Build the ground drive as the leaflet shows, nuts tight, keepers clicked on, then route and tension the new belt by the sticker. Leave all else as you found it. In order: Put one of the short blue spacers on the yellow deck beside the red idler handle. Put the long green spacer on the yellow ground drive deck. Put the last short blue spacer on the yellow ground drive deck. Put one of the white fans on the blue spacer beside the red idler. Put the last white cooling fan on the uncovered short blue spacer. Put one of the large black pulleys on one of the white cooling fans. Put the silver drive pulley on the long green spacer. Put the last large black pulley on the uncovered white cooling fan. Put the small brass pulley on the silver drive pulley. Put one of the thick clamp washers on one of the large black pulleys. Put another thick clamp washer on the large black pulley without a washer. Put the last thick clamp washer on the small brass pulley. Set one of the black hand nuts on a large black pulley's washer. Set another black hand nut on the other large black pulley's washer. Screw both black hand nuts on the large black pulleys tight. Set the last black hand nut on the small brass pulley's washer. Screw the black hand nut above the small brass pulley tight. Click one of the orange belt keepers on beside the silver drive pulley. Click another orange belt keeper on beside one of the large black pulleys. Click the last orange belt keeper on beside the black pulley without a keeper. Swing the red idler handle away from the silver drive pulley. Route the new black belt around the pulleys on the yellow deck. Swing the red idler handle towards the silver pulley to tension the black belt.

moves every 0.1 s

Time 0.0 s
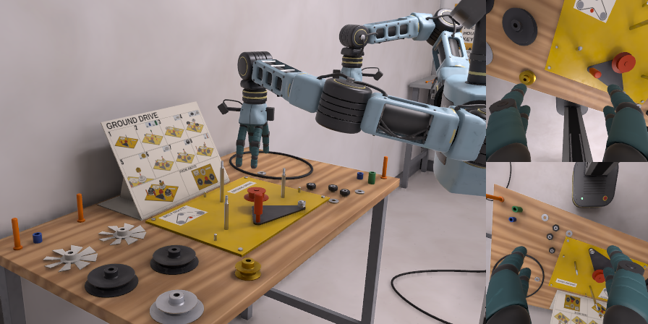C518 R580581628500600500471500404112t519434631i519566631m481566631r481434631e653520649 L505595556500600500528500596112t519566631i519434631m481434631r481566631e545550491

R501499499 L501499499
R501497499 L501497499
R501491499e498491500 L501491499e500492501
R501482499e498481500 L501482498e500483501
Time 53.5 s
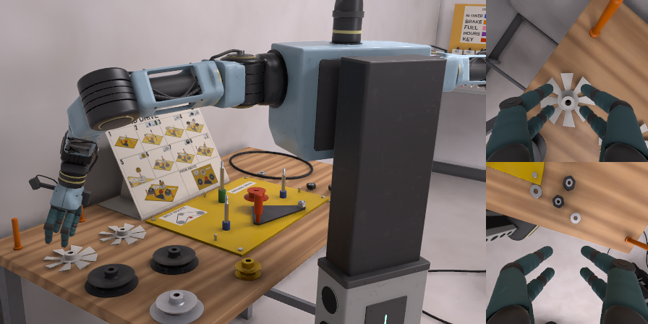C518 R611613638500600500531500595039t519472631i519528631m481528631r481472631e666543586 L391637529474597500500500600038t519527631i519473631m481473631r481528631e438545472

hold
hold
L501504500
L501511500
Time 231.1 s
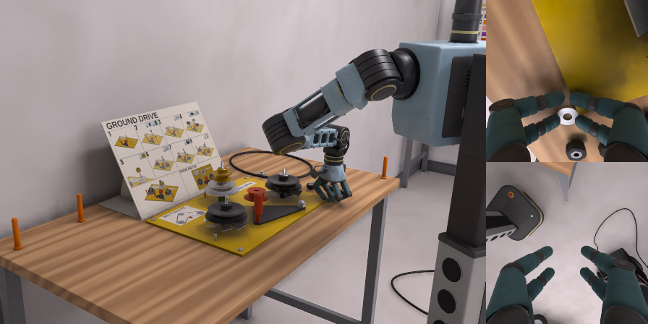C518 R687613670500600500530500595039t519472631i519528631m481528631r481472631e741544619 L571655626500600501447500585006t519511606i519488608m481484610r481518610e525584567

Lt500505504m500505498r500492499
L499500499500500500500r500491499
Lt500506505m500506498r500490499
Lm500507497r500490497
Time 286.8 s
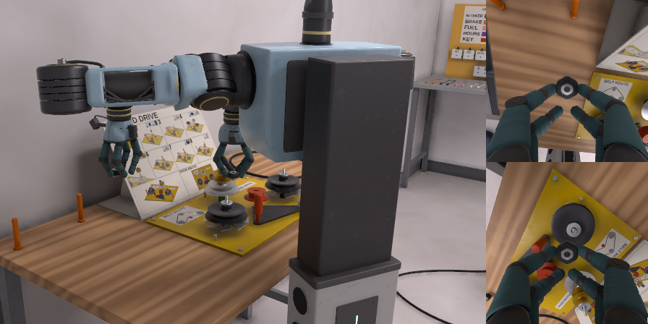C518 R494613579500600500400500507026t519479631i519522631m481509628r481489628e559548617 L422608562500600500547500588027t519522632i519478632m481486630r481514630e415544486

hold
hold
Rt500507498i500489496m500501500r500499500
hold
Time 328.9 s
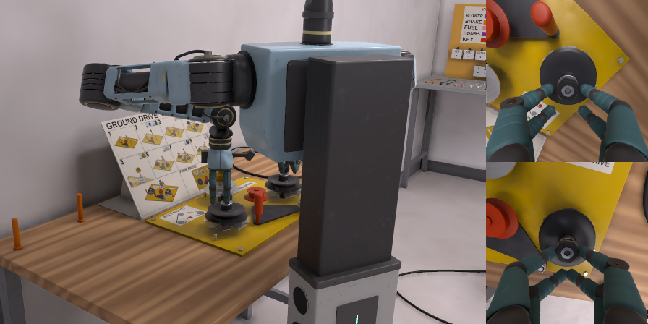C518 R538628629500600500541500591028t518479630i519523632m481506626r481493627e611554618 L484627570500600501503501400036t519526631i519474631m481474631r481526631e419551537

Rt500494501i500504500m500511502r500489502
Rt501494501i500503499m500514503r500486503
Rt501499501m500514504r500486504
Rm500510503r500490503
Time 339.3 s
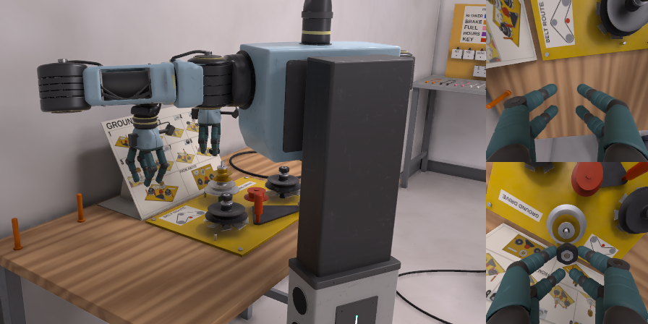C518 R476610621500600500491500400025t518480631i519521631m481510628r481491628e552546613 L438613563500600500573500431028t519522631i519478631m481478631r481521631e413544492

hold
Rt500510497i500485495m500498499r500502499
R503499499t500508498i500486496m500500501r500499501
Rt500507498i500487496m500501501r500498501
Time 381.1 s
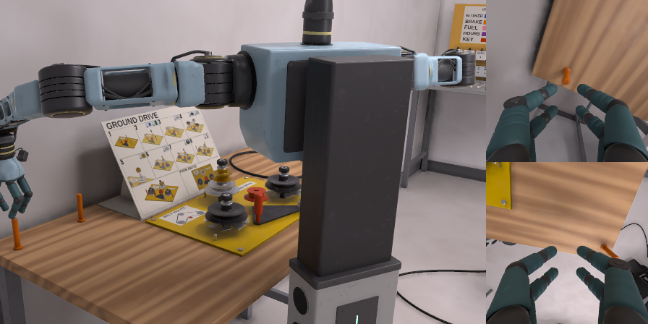C518 R608613661500600499542500591028t519478631i519522631m481522631r481479631e644545595 L358626539500600500597500477028t519522631i519478631m481478631r481521631e413546491

L500515501
L500520501
L500519500
L500516499
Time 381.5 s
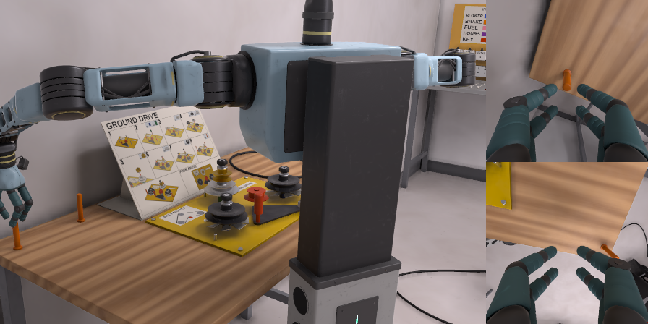C518 R608613661500600499542500591028t519478631i519522631m481522631r481479631e644545595 L358632539500600500597500477028t519522631i519478631m481478631r481521631e413547494

L501509499500501500500
hold
hold
Lt500494500i500506500m500506500r500494500
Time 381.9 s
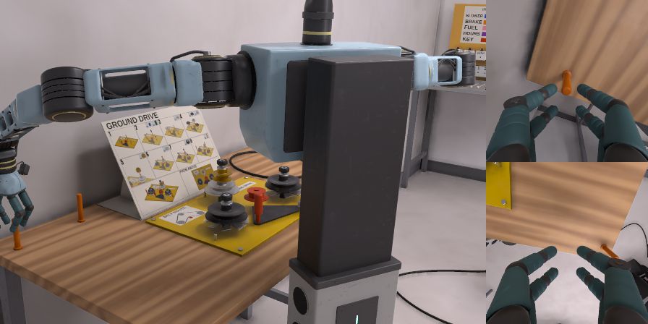C518 R608613661500600499542500591028t519478631i519522631m481522631r481479631e644545595 L358635539500600500597500476028t519522631i519478631m481478631r481521631e412548495

Lt500497500i500502500m500502500r500498500
Lt500495499i500507498m500507498r500493498
Lt500495500i500505500m500505500r500495500
hold
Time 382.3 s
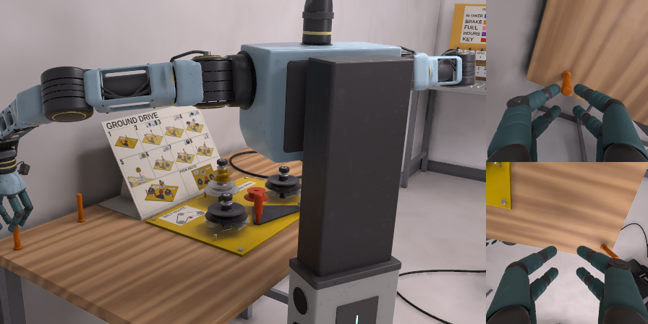C518 R608613661500600499542500591028t519478631i519522631m481522631r481479631e644545595 L358635539500600500597500476018t519517631i519483630m481483630r481517630e412548496

Lt500496500i500503501m500503501r500497501
Lt500496500i500504500m500504500r500496500
Lt500499499i500502499m500501499r500498499
Lt500496498i500507497m500506497r500494497
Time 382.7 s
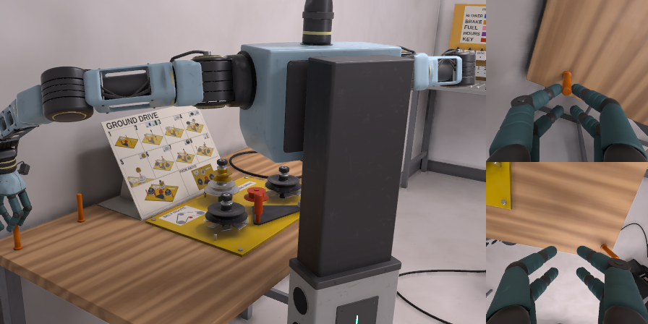C518 R608613661500600499542500591028t519478631i519522631m481522631r481479631e644545595 L358635539500600500597500476011t519513631i519486631m481488631r481512631e412548495

Lt500493497i500511495m500509496r500490496
Lt500492497i500512495m500510496r500490496
hold
Li500512496
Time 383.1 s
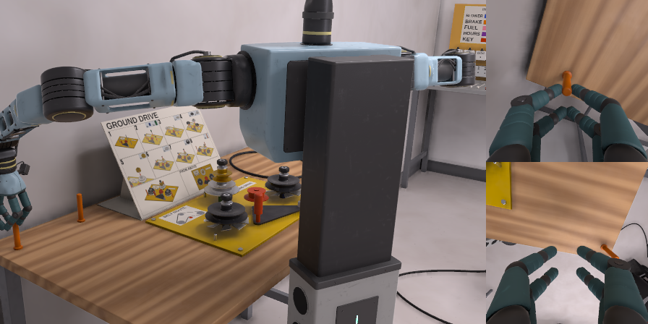C518 R608613661500600499542500591028t519478631i519522631m481522631r481479631e644545595 L358635539500600500597500476009t519512630i519487630m481493628r481506628e412548495

Lt500492497
hold
hold
L501491500
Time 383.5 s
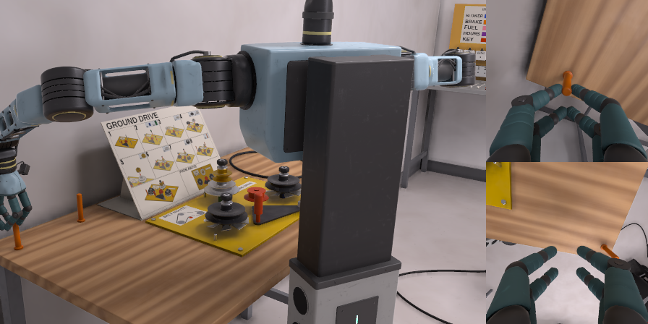C518 R608613661500600499542500591028t519478631i519522631m481522631r481479631e644545595 L358635539500600500597500476009t519512630i519487631m481493628r481506628e412548495

L503482500
L514470503500503500500
L526463506500507500500
L542465511500511500500
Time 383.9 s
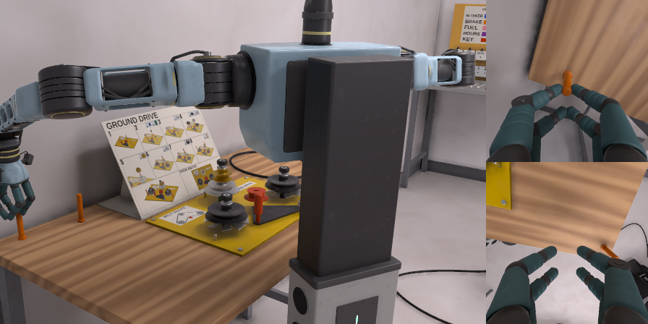C518 R608613661500600499542500591028t519478631i519522631m481522631r481479631e644545595 L361627540500600500596500473009t519512630i519487631m481493628r481506628e414546490

L554471514500514500500
L561477516500516500500
L563479517500517499500
Re499499501 L564481517500517499500e507502485
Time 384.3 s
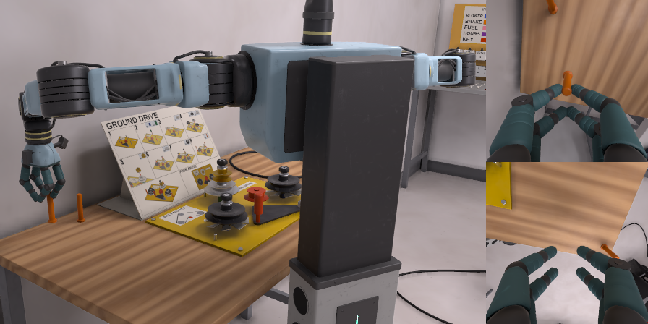C518 R608613661500600499542501591028t519478631i519522631m481522631r481479631e644545595 L378618544499600500591501459009t519512630i519487631m481493628r481506628e417544480

L564481517500517499500
L564481517500517499500
L564481517500517498500
L564481517500517498500
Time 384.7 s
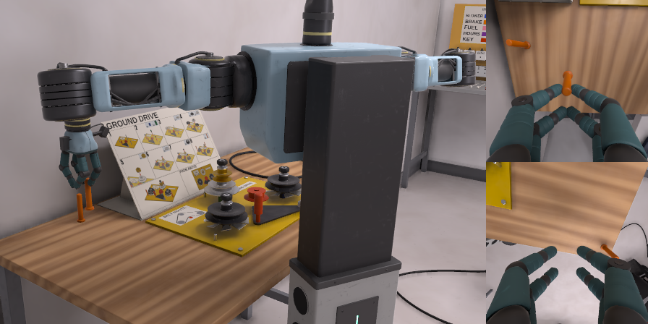C518 R608613661500600499542501591028t519478631i519522631m481522631r481479631e644545595 L402611551499600500580501440009t519512630i519487631m481493628r481506628e418544477

L564482517500517499500
L564482518500517499500
L563483521500518499500t500493498i500513495
L560484527500518499500
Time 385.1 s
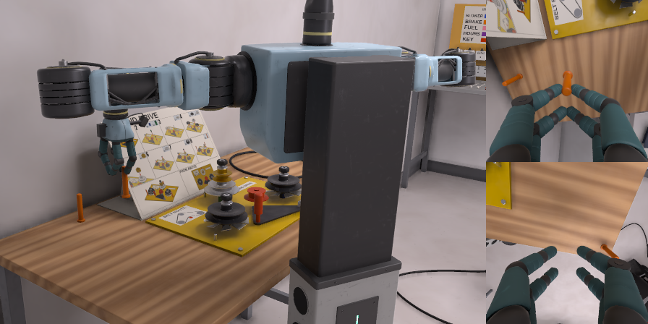C518 R608613661500600499542500591028t519478631i519522631m481522631r481479631e644545595 L421606556499600500568501427009t519512630i519487631m481493628r481506628e416544481

L556486534500519499500e484493550
L549490543500519499500
L541493551500519499500
R500500499e500500501 L534496558500518499500e495490574
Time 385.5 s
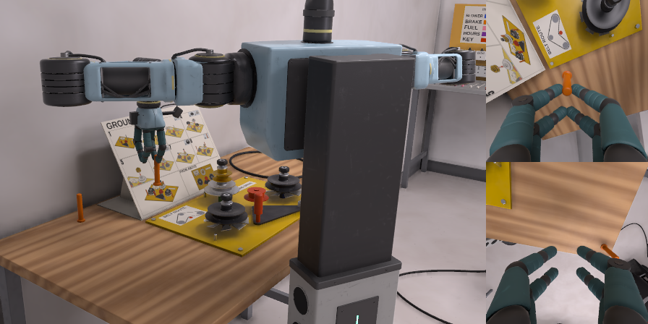C518 R608613661500600499542501591028t519478631i519522631m481522631r481479631e644543595 L441601571499600500548500412009t519512631i519487631m481493628r481506628e412542500

Re500503500 L528498561500517499500e502489574
L524498563501517499500e509489573
L523499563501517499500
L523499564501517499500
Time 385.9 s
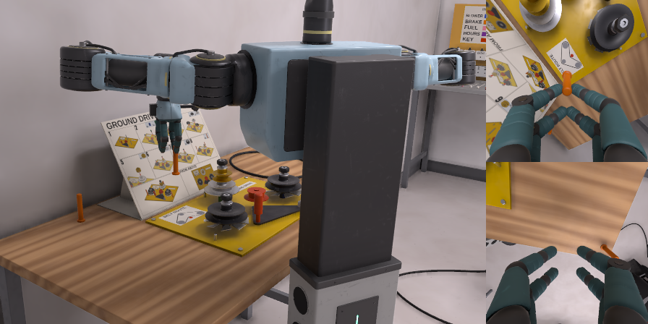C518 R608613661500600500542500591028t519478631i519522631m481522631r481479631e644544595 L450600592500600499529499404009t519512631i519487631m481493628r481506628e414538525

L523500564501517500500
L522502564501518500500
L522506563502518500500
L521517559502518500500
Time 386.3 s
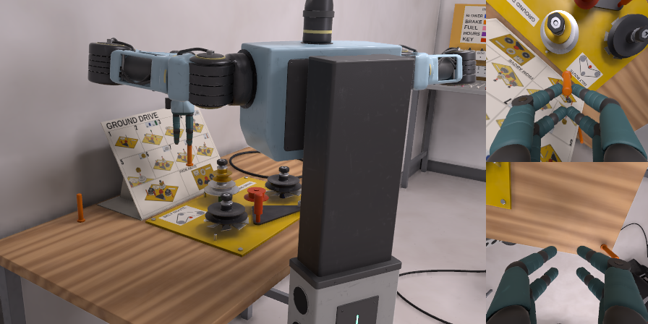C518 R608613661500600500542500591028t519478631i519522631m481522631r481479631e644544595 L458601614500600499509499400009t519512631i519487631m481493628r481506628e424539546

L518530552502516500500
L513543538501511500500
L509550525
L504546512
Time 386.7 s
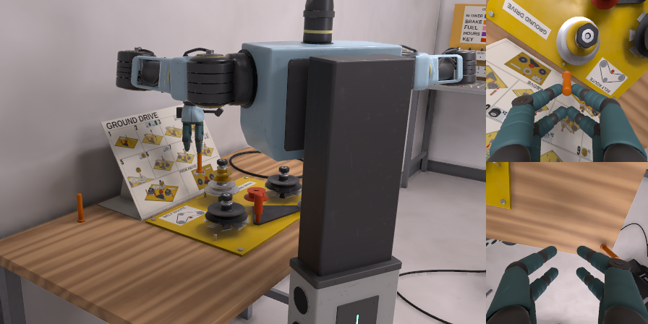C518 R608613661500600499542501591028t519478631i519522631m481522631r481479631e644544595 L463613629500600499495499400009t519512631i519487631m481493628r481506628e435545559

L502535505
L500521500
L500510499
hold
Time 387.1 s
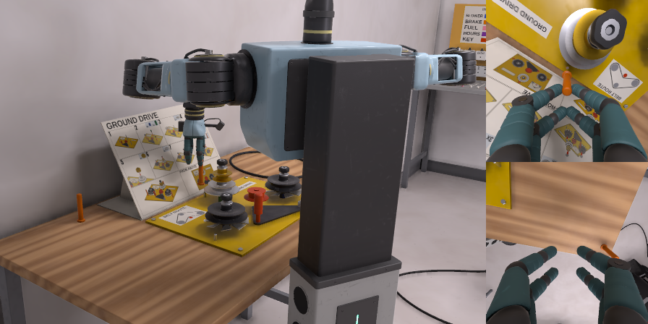C518 R608613661500600499542501591028t519478631i519522631m481522631r481479631e644544594 L464622631500600499494499400009t519512631i519487631m481493628r481506628e438550561

L500500499501500500500
hold
hold
L499500498
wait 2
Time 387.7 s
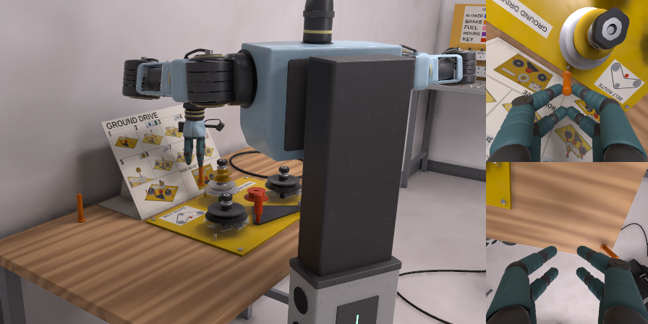C518 R608613661500600499542501591028t519478631i519522631m481522631r481479631e644544595 L464623631500600500494500400009t519512631i519487631m481493628r481506628e437550560

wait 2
L503502498
L507505497
L509508497
L509509497
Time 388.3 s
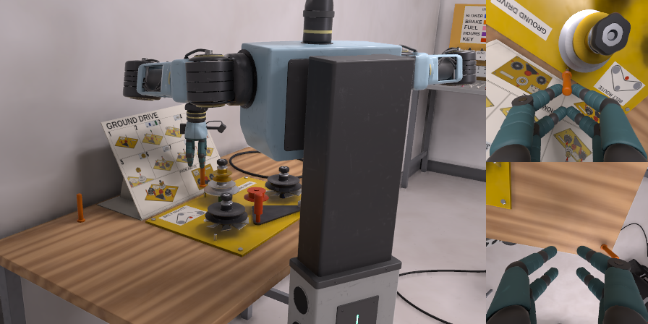C518 R608613661500600499542501591028t519478631i519522631m481522631r481479631e644544595 L466624630500600500494500400009t519512631i519487631m481493628r481506628e438551561

L506509497
L503509498
L501509498
L500510499
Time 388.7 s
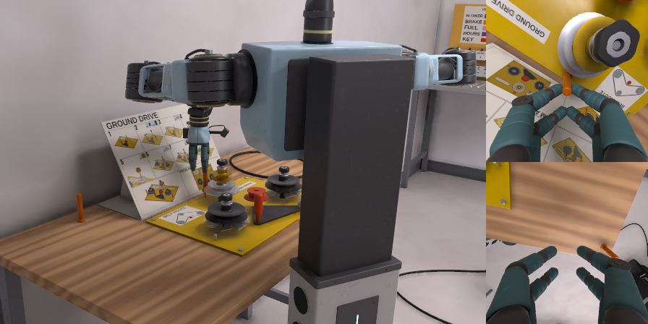C518 R608613661500600499542501591028t519478631i519522631m481522631r481479631e644544595 L467628630500600500494500400009t519512631i519487631m481493628r481506628e439552561

L499511499
L499511499
hold
L500503498
